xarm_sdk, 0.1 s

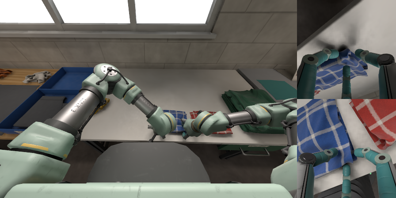R 363 -233 846, 31 -1 -95, -84 -46 -27, 40, tips 0 -29 146, 23 14 146, -24 14 146. L 369 -64 848, 34 0 -94, 9 100 3, 39, tips 0 29 146, 23 -14 146, -23 -13 147. Base. Head 0 49. Camera 104 -2 1429, 66 0 -75, 0 -100 0
right.set_servo_cartesian([362.6, -232.9, 846.2, -164.1, -8.5, -63.7])
right.set_gripper_position(237)
right.move_thumb(0.0, -28.8, 146.5)
right.move_index(23.4, 13.6, 146.3)
right.move_middle(-23.6, 13.9, 146.4)
left.set_servo_cartesian([369.3, -63.6, 847.5, 178.1, 19.9, 174.2])
left.set_gripper_position(232)
left.move_thumb(0.0, 28.7, 146.4)
left.move_index(23.2, -13.7, 146.4)
left.move_middle(-23.0, -13.3, 146.6)
base.move(0.0, 0.0, 0.0)
head.move(0.0, 48.6)

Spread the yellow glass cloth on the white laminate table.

right.set_servo_cartesian([360.9, -232.8, 846.7, -164.1, -8.5, -63.6])
right.set_gripper_position(256)
right.move_thumb(0.0, -29.4, 146.7)
right.move_index(26.0, 15.1, 146.4)
right.move_middle(-26.3, 15.7, 146.7)
left.set_servo_cartesian([367.7, -62.9, 848.3, 178.1, 19.9, 174.2])
left.set_gripper_position(254)
left.move_thumb(0.0, 29.3, 146.5)
left.move_index(24.9, -14.4, 146.1)
left.move_middle(-26.0, -14.8, 146.9)
base.move(0.0, -0.1, 0.0)
